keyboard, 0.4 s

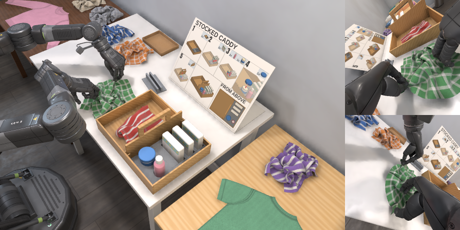R -359 913 879, 1 100 0, 85 -1 53, 48, tips 15 15 125, 24 78 125, 6 79 125, -10 40 66, -21 39 59. L -247 909 1005, 0 100 0, -84 1 54, 0, tips 14 -41 124, 22 -45 124, 7 -48 126, -10 -43 56, -22 -42 51. Base. Camera 1805, 1 76 65, 100 -1 0

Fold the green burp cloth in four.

R> f13 s1 q3
